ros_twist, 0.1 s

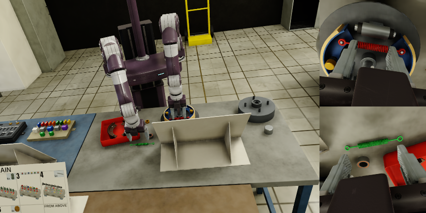R 471 -154 936, -24 8 -97, -30 -95 0, 83. L 398 90 951, 0 0 -100, -28 -96 0, 53. Base. Camera 1500 -162 1773, -83 12 -55, 23 96 -15

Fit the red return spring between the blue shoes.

right_twist: {linear: {x: 0.000, y: 0.000, z: 0.000}, angular: {x: 0.00, y: 0.00, z: 0.00}}
right_gripper: {position: 0.083}
left_twist: {linear: {x: -0.001, y: 0.000, z: -0.022}, angular: {x: 0.00, y: 0.00, z: 0.00}}
left_gripper: {position: 0.043}
cmd_vel: {linear: {x: 0.000, y: 0.000}, angular: {z: 0.00}}
